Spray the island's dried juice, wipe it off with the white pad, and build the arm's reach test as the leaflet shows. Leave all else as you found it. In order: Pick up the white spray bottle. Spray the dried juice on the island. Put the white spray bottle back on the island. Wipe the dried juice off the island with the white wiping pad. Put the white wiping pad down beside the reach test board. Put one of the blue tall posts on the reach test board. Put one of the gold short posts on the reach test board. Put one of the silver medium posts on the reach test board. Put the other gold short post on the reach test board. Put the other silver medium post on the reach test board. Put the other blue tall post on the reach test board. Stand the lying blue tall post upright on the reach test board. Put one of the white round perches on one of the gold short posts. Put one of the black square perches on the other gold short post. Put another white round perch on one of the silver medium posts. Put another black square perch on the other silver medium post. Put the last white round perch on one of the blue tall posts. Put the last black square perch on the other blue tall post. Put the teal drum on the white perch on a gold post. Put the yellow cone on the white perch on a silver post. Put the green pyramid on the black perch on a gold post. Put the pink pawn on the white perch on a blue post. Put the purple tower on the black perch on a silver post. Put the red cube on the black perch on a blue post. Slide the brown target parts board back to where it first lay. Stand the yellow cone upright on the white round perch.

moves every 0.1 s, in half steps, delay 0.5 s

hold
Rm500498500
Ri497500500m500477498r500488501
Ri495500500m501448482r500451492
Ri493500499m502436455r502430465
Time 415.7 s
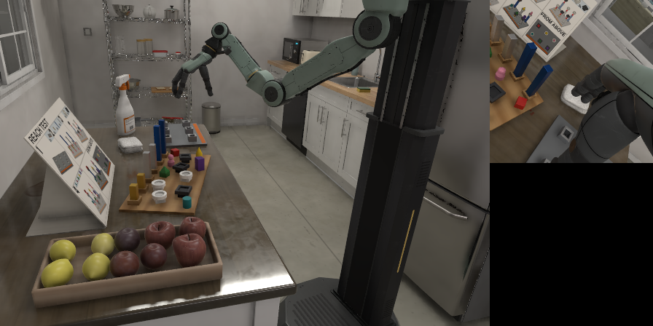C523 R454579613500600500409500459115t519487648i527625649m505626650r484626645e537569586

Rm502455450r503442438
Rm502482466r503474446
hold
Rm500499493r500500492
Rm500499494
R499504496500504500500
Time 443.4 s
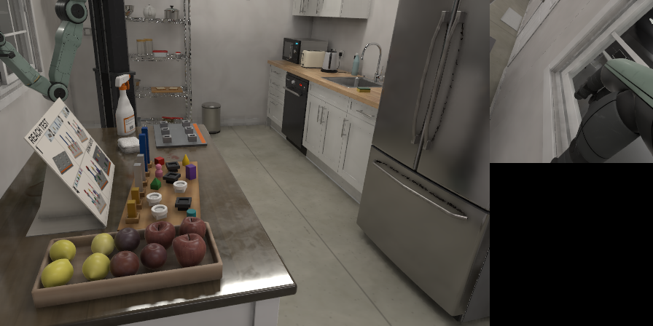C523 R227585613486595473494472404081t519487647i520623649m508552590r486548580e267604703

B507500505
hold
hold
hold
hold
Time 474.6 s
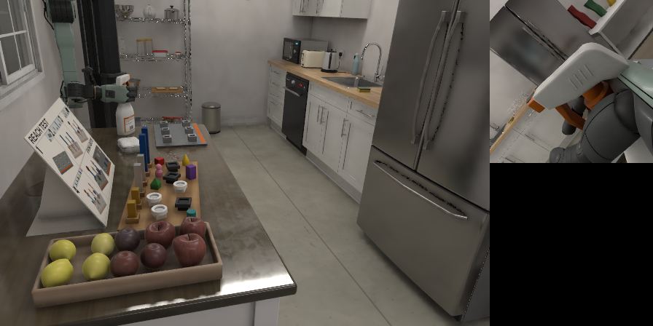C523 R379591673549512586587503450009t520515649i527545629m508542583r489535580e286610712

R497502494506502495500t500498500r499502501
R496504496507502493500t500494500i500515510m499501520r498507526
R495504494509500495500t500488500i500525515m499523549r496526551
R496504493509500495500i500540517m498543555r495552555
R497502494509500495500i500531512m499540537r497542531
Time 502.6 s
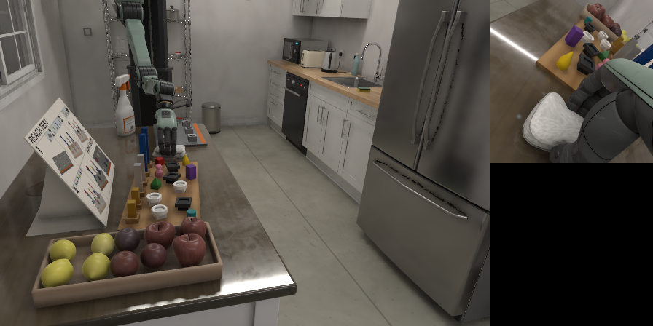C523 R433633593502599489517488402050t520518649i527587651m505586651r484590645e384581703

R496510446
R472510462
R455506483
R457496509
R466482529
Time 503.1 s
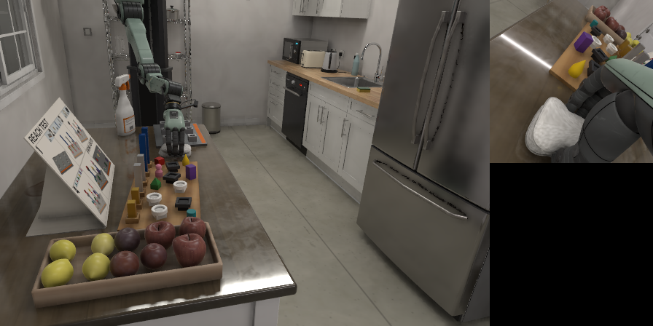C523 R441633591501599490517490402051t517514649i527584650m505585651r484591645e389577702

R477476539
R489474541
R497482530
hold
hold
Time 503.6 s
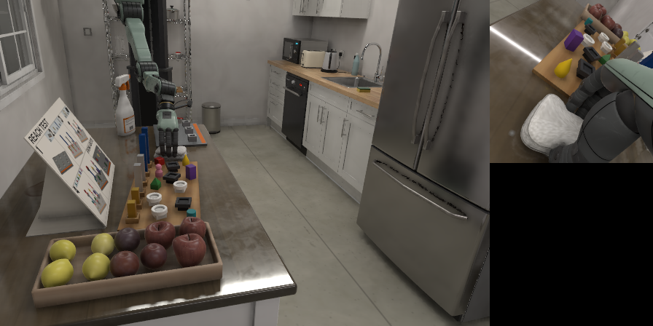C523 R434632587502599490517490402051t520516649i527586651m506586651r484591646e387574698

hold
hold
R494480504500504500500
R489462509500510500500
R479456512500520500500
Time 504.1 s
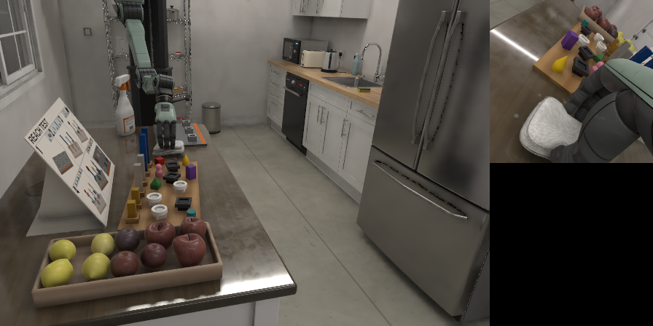C523 R432627594502599489517489402050t519517649i527586651m505586651r484591646e383583705

R472460516502528501500
R469472517502532501500
R470484516500534500500
R472498516499534502500
R472508514501532503500
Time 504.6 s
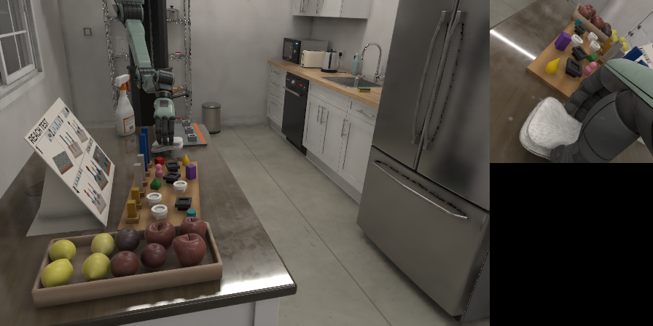C523 R430622595501599489511489401050t519517649i527586651m505586651r484591646e383583706

R475520513502532501500
R477528512502528501500
R484534510501520503500
R492530504499512502500
R497518501
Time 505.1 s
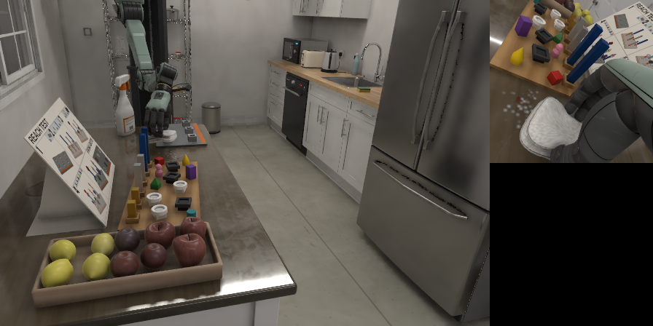C523 R422617600498599489480489403050t519517649i527586651m505586651r484591646e384585709

hold
hold
R500480500
R503456499500498500500
R507432498500490500500
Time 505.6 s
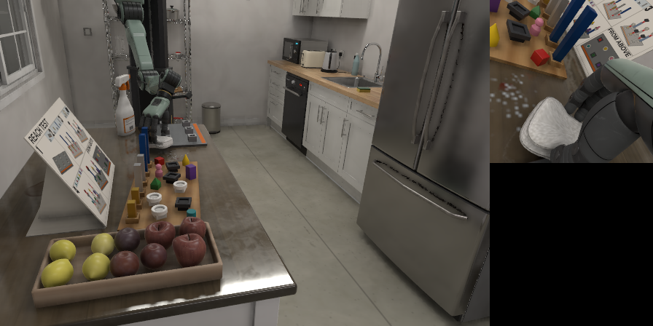C523 R417625602496599491461490408050t519517649i527586651m505586651r484591646e385586710

R511422497500482500500
R519438493500476500500
R524466491502470501500
R526492490502468501500
R529512488501468498500
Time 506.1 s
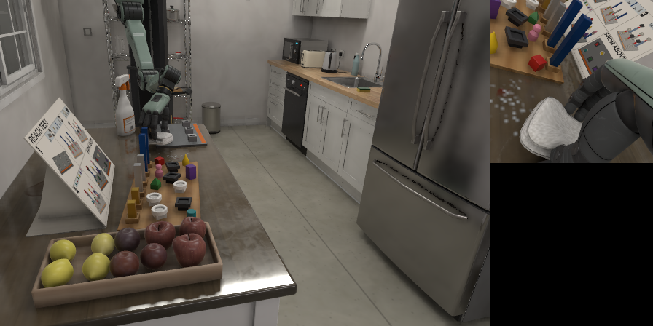C523 R418618602496599490463490408049t519517649i527586651m505586651r484591646e386585710

R530534486501468498500
R530550486498468499500
R530564486498470499500
R527572488501476498500
R517560493501486498500
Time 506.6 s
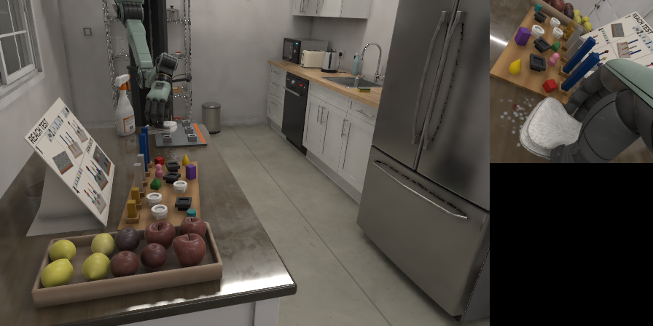C523 R424608599498600490489490401049t519517649i527586651m505586651r484591646e386583707

R507544498499494497500
R502524501
hold
hold
hold
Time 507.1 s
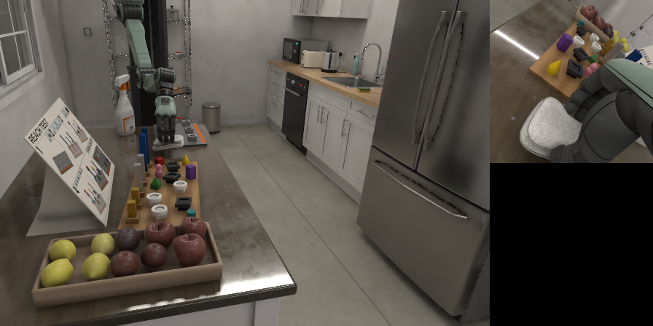C523 R432623596500600491515491402049t519517649i527586651m505586651r484591646e384583706

R513514511
R528526517
R537532501
R540534479
R530530459
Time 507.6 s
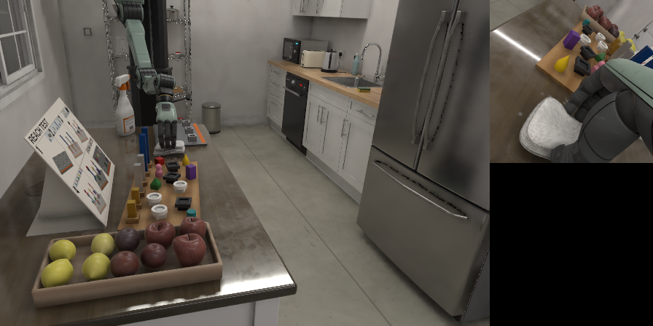C523 R433627595502599490517490402049t519517649i527586651m505586651r484591646e384583706

R517522447
R498518447
R475516454
R461514479
R456514511
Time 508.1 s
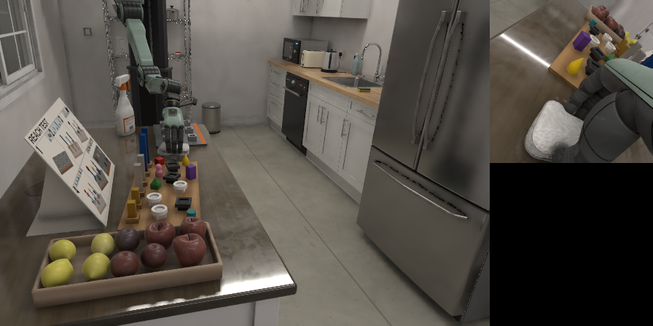C523 R440632594501599490517490402051t516515649i527584650m505585651r484590645e388580705

R461516538
R476516555
R499514561
R524514543
R539514517r500499500
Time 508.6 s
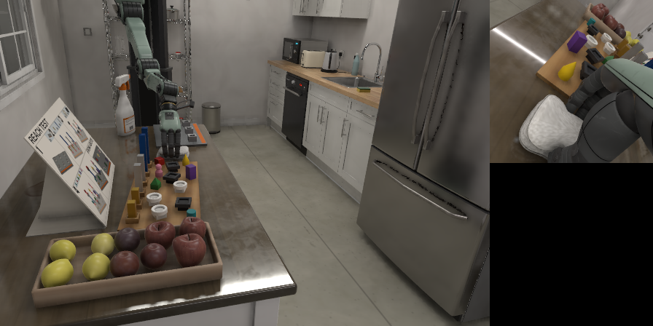C523 R437633586502600491517491402052t522514649i527585651m506585651r484590645e389570695

R540512481
R533512456
R515510446
R490510444
R465510464
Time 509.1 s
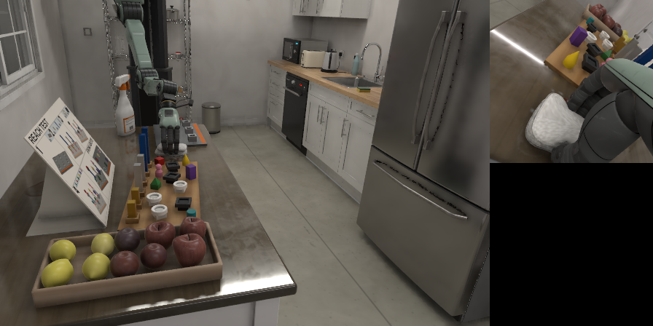C523 R436633596502599489516489402049t518518649i527587651m505586651r484592646e385584707

R449512494
R456512526
R470512549
R490512558
R514512555
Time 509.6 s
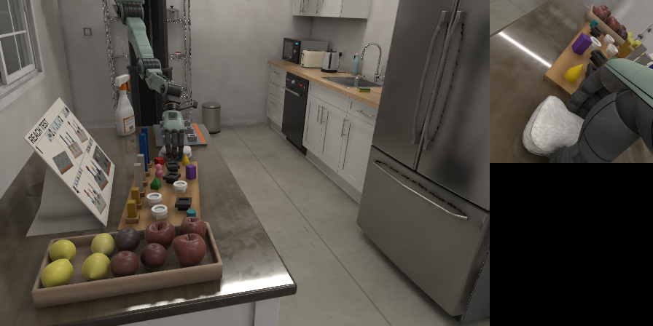C523 R440633586501600491517490402052t520514649i527585650m506585651r484591646e390569696

R535514530r500499500
R545514496
R538512466
R523510448
R505504445
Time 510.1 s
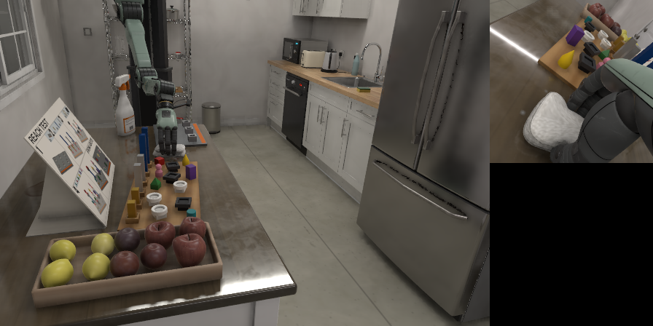C523 R433633594502599489517489402050t520518649i527587651m506586651r484592646e384582705

R483490455
R470478469
R463472490
R470472507
R485484508
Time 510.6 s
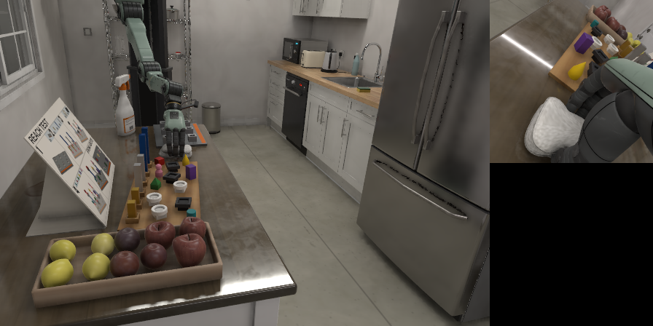C523 R441633589501600490517490402051t518514649i527584650m505585651r484592646e390574700

hold
hold
hold
hold
hold
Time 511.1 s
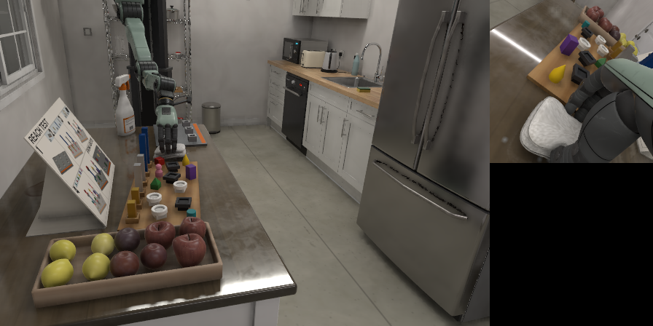C523 R435627585502599490517490402050t519516649i527585651m505585651r484591646e387573697

R497498501
hold
hold
R494480504500504500500
R488458511500508500500
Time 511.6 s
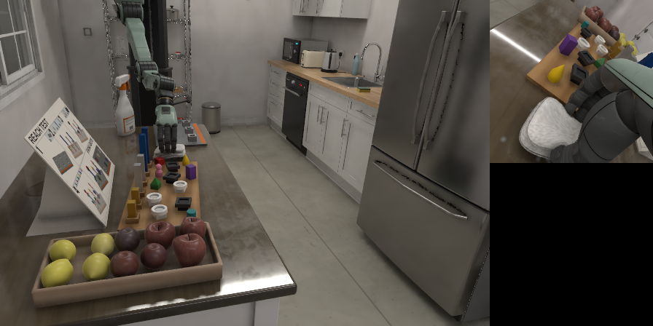C523 R434627585502599490517490402049t519517649i527585651m505585651r484591646e387573697

R478450522500518500500
R469452530500528500500
R466466529500532500500
R467484525502534501500
R469500524501534503500
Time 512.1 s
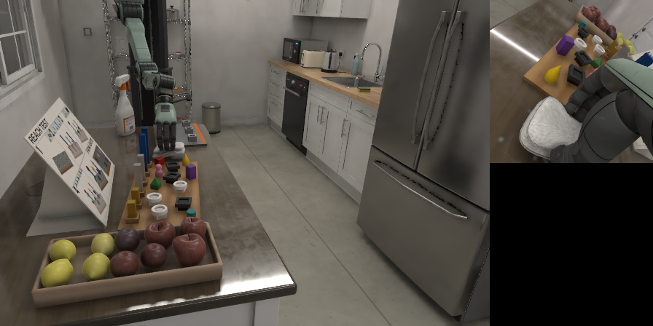C523 R433624586502599490515490402049t519517649i527585651m505585651r484591646e386574698

R472510522501534503500
R472524521501532503500
R476532517502530501500
R484536512502520501500
R492534506499510502500
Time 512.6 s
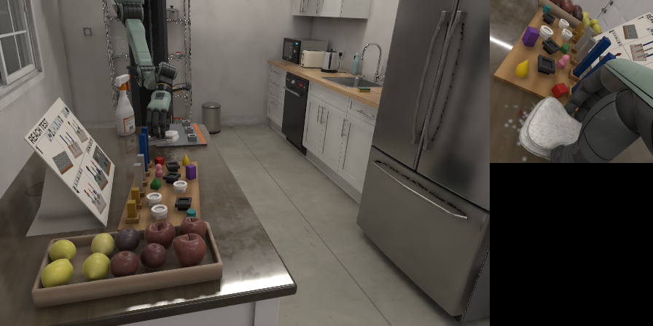C523 R425615593499599490487490401049t519517649i527585651m505585651r484591646e386580704

R496520501499504502500
R497506501
hold
hold
R500480500
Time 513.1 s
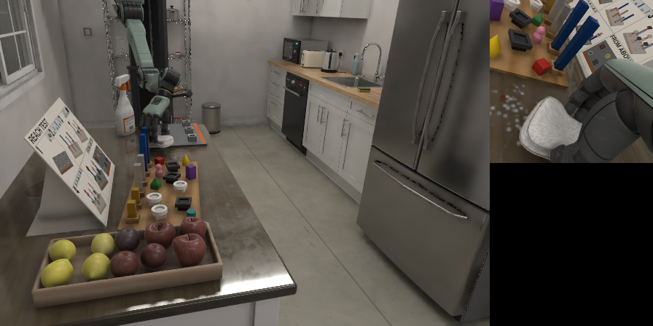C523 R418623597496600491463490408049t519517649i527585651m505585651r484591646e387582707

R503456499500498500500
R507430498500492500500
R513420500500484500500
R518436497500476500500
R522464497502470501500
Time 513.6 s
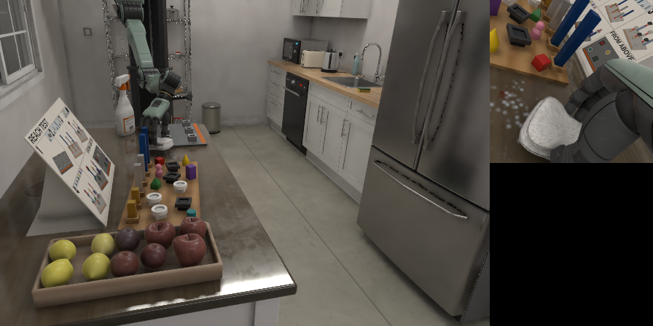C523 R418624598496599491462490408049t519517649i527585651m505585651r484591646e387583707

R525494495502468501500
R528514492501468498500
R528536492501468498500
R526550491500468500500
R524564491498470499500
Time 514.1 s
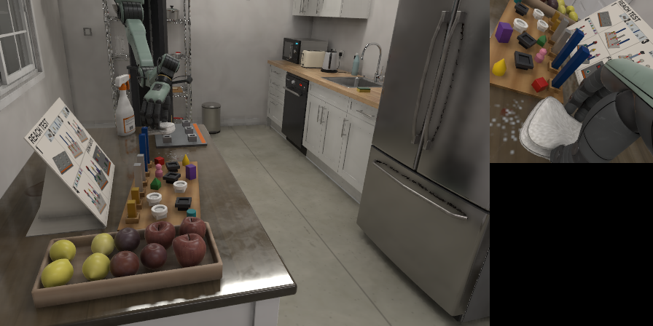C523 R421607597497599490476489404049t519517649i527585651m505585651r484591646e387581705

R521570492499474497500
R514562496501484498500
R505546497
R500524500
hold
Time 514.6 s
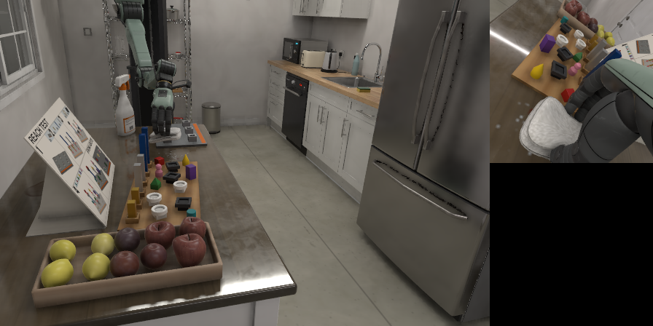C523 R429615595499600490507490401049t519517649i527585651m505585651r484591646e385581705

hold
hold
R510512516
R522524528
R534534517
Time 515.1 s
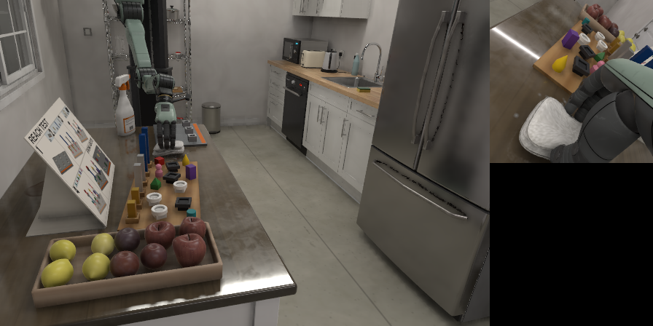C523 R432627594501600490517490402049t519517649i527585651m505585651r484591646e384582705

R542534494
R536530472
R528522452
R509518444
R486514445
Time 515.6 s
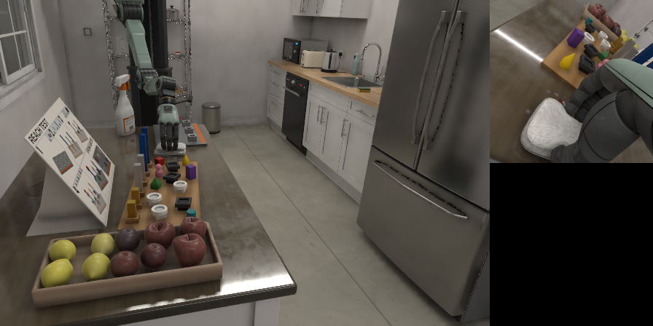C523 R435630597501599490516490402049t518517649i527586651m505586651r484591646e384584707

R464514469
R451514501
R458514533
R472514556498500499500
R494514559
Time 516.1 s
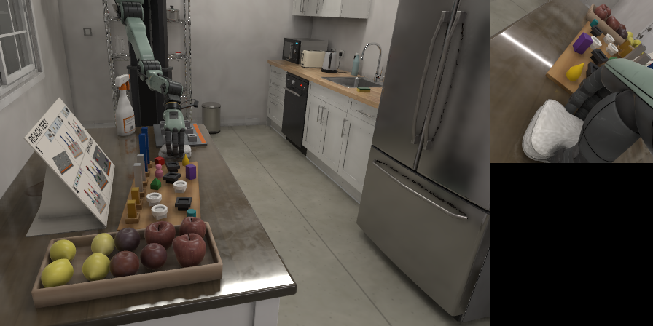C523 R441633588501600491517491402053t517512649i527584650m505584650r484591646e390572698

R522514549
R538514519
R546512481
R535510457
R515510446
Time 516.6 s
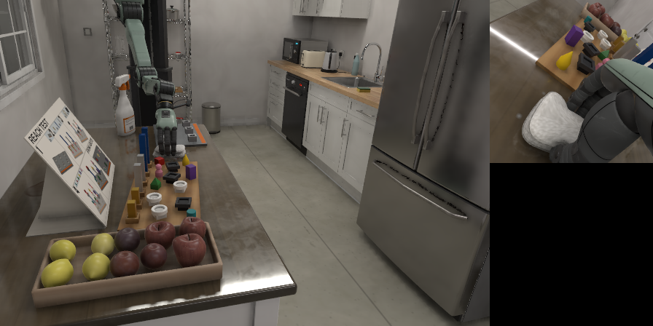C523 R433633593502599489517489402050t520518649i527587651m506586651r484592646e384581704

R496510448
R470510463
R454510485
R457512516
R466512541
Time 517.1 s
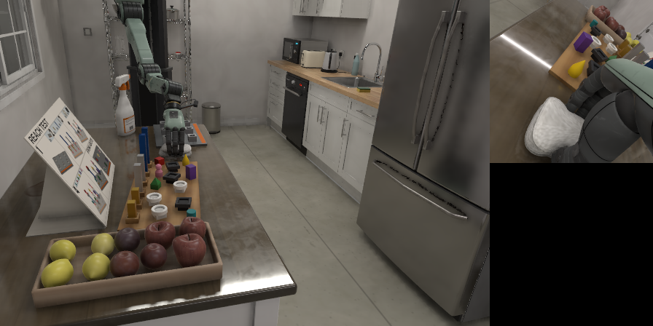C523 R441633591501599490517490402051t517514649i527585650m505585651r484592646e389577702

R482512557
R503512562
R528512538
R544512508
R541512477
